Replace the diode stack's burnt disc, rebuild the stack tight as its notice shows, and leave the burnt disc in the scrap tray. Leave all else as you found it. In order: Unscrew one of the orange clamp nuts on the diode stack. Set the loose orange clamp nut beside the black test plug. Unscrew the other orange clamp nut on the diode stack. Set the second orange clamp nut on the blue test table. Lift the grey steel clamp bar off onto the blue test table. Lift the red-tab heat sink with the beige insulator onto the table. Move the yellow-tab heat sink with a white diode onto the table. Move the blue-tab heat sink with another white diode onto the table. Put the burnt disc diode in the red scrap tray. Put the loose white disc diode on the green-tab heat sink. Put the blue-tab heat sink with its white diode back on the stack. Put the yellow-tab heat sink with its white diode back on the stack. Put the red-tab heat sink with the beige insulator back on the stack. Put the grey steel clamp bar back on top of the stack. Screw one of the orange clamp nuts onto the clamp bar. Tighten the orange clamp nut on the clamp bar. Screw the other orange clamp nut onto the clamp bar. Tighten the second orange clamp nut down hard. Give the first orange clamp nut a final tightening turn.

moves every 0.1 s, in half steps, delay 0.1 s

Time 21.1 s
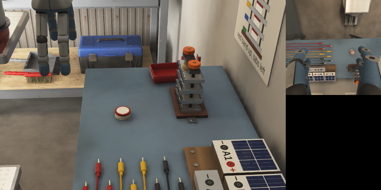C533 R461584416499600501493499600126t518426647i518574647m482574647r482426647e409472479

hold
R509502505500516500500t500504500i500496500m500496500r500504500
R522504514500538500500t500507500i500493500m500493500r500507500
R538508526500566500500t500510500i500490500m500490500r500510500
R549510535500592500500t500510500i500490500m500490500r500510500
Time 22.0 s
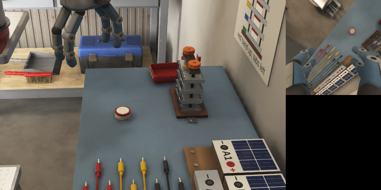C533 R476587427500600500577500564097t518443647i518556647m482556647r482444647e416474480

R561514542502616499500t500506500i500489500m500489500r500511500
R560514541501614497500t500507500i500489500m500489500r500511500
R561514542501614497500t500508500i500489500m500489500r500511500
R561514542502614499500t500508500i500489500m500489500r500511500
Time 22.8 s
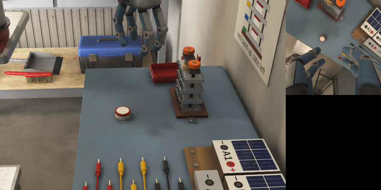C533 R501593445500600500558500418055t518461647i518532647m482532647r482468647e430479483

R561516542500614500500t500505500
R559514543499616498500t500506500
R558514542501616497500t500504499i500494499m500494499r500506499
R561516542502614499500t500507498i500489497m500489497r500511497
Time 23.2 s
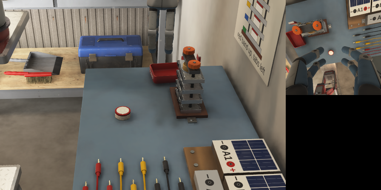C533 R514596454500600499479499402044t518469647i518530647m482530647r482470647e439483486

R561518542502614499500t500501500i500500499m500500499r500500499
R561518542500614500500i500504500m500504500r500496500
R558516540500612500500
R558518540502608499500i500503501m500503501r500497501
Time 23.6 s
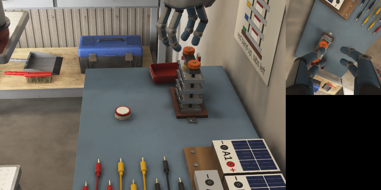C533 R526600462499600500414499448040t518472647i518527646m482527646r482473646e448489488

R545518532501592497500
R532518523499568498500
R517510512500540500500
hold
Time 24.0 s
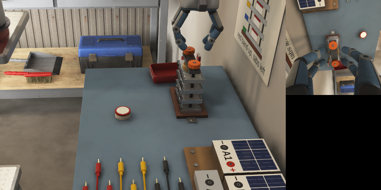C533 R535604468500600500400500505042t518471647i518529647m482529647r482471647e455495491

R500500500
hold
hold
R500510500
R498524501
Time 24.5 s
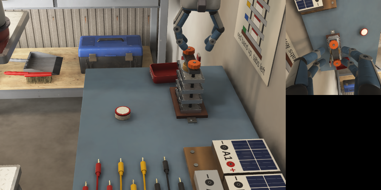C533 R535604469500600500400500508042t518471647i518529647m482529647r482471647e455495491

R498538501
R498544501
R500542500
R500534500
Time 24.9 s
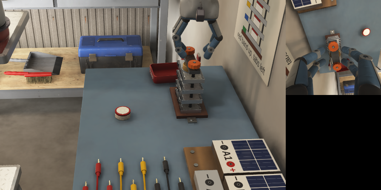C533 R535611469499600500400499508042t518471647i518529647m482529647r482471647e458498490

R500522500
hold
hold
R497500499499498498500t500501500
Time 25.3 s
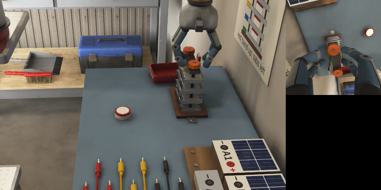C533 R535616469500600500400500508042t518471647i518529647m482529647r482471647e459500490

R495500498499484498500t500504500i500496500m500496500r500504500
R495498498500472500500t500508500i500493500m500493500r500507500
R497498499500478500500t500510500i500490500m500490500r500510500
R499500498500490500500t500511500i500489500m500489500r500511500
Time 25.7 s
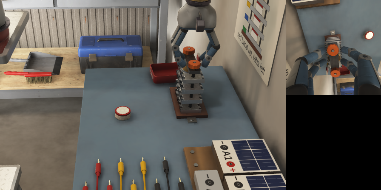C533 R534615469500600500400500497035t518475647i518526647m482526647r482474647e459499490

Rt500504499i500495499m500495499r500505499
Rt500519491i500475488m500477489r500523489
Rt500532481i500457473m500462475r500538475
Rt500539475i500450464m500458468r500542468
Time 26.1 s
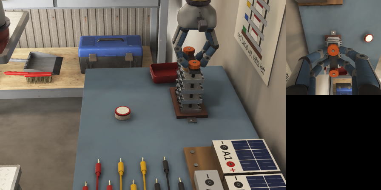C533 R534615469500600500400500493026t518479647i518521647m482514645r482486644e459499490

Rt500535480i500455471m500472481r500528481
R499498503500498500500t500537478i500452466m500469478r500531478
R496498502500488500500
R495498502500476500500m500469477
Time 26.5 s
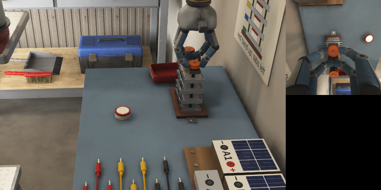C533 R534616468500600500400500492022t519481646i518519645m482505640r482495640e459499489

R492498501500462500500r500531477
R489498501500450500500
R488498499498434501500
R487498500498420501500
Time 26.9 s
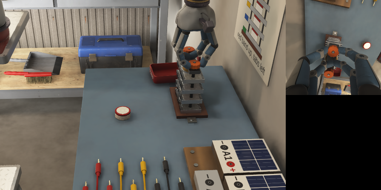C533 R533616468501600500405501468021t520481646i518518645m482505640r482495640e458498489

R486498493498402501500
R488498488500388500500
R489498485500380500500
R492498482498378501500
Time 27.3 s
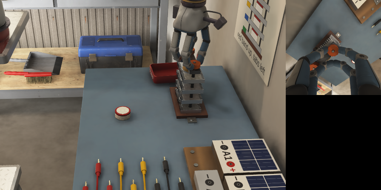C533 R531616467500600500445500417021t521481646i518519645m482505640r482495640e457497489

R496498482498378501500
R500498480498380501500i501453467
R502498481498380501500t498536478i501453467
R508498483498380501500i502453467
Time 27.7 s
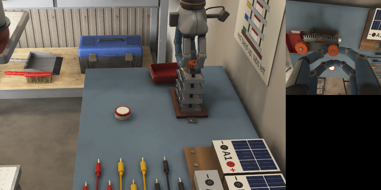C533 R530616463500600500527500404021t520481646i518519645m482505640r482495640e457498487

R510498484500380500500i502453467
R512498488500380500500i502453466
R516498491497380499500i502453466
R516498493497380499500i502453466
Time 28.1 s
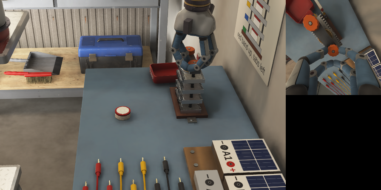C533 R533616461500600501591500458021t519482645i518519645m482505640r482495640e458500485

R516498497498380501500i502453466
R518498501500380500500i502453466
R518498505500380500500i502452466
R515496509499380498500i502452466
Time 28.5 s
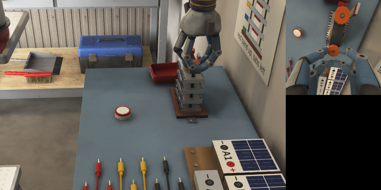C533 R536616460500600500591500541021t518482645i518519645m482505640r482495640e460502485

R512496512497380499500i502452466
R510498513497380499500i502452466
R507498515498380501500i502452466
R503498516500380500500i502452466
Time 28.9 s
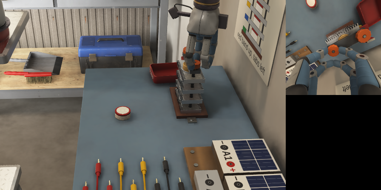C533 R538615463500600500529500596021t518482645i518519645m482505640r482495640e461503487

R499498516500380500500i502452466
R495496518500380500500i502452466
R491498515498380501500i502452466
R489498514497388499500i502452466
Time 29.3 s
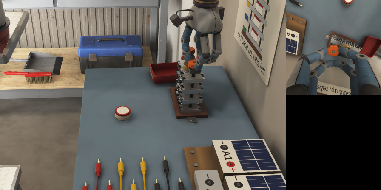C533 R538615466500600500447500584021t518482645i518519645m482505640r482495640e461502488

R493498508500428500500t500533481i502455470m500472480r500528480
R497498503500472500500t500528485i502461477m500478486r500522486
Rt500531483i502458473m500475483r500525483
Rt500534480i502454468m500471479r500529479
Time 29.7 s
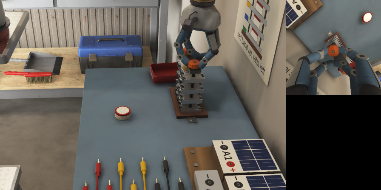C533 R536615468500600500411500545021t518482645i518519645m482505640r482495640e460501489

R501498502500500500500t500528485i501461477m500475484r500525484
Rt500510497i501485495m500491496r500509496
R501500502t500499500i500500501m500500501r500500501
hold
R501500502500504500500t500500499i500500499m500500499r500500499
R500502500500510500500t500500499i500500499m500500499r500500499
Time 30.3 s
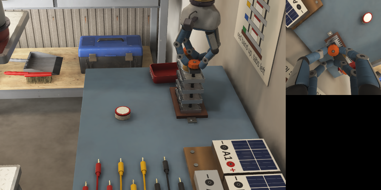C533 R536615468500600500411500545026t519479646i518521646m482507641r482493641e460500489

R504502498500524500500t500498500i500502499m500502499r500498499
R507500492500562500500t500497500i500504500m500503500r500497500
R510500489502600499500t499497500
R509500485502620499500t500499500i500502500
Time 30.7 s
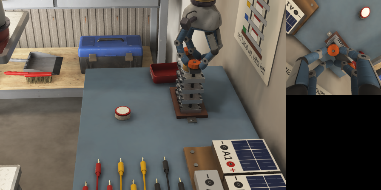C533 R537615468500600500422500563030t519477646i518523646m482508641r482492641e460501489

R508500483502624499500t500499500m500509503r500491503
R504500480500624500500i500500501m500512504r500488504
R500500480500624500500t500499501m500512505r500488505
R494500483502626499500i500500501m500509503r500491503
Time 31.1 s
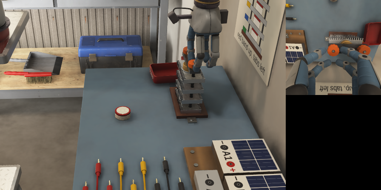C533 R539615464500600500499500600034t518475646i518525646m482516643r482484643e461503487

R490500483502626499500
R487500486502624499500
R486500489502624499500
R483500492502624499500m500501500r500499500
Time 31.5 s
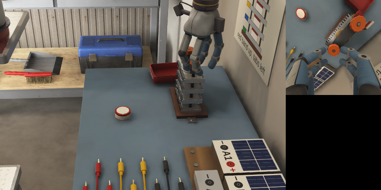C533 R537615461500600500577500563034t518474647i518525647m482524646r482476646e460502485

R480500496501624502500
R481500502501624502500
R483500506502624499500
R484500509502624499500
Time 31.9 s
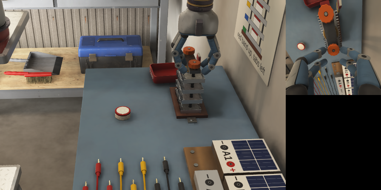C533 R533615460500600500598500479034t518474647i518525647m482525646r482475646e458500485

R485500511500624500500
R490500516500624500500
R492500517502626499500
R496500520502626499500
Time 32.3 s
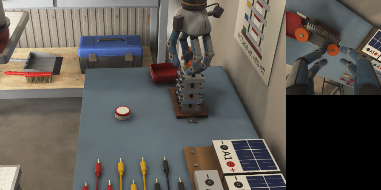C533 R530615462500600500545500411034t518474647i518525647m482525646r482475646e457498486

R500500520500624500500
R505498520500624500500
R509500516502624499500
R513500514502624499500
